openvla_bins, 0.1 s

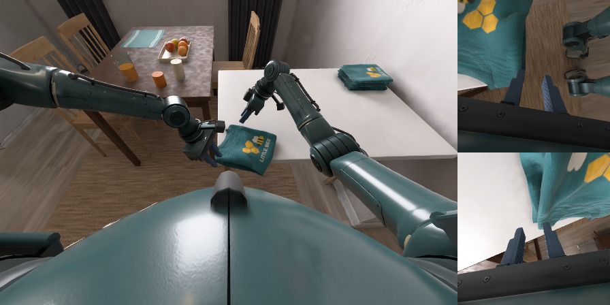R 60 -145 649, -43 51 75, -22 74 -63, 30. L -43 22 530, 41 58 70, -34 81 -47, 30. Base. Head 0 54. Camera 1285, 0 -58 -81

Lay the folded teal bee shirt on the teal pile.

128 128 128 128 128 128 70 128 128 128 128 128 128 70 126 138 121 128 128
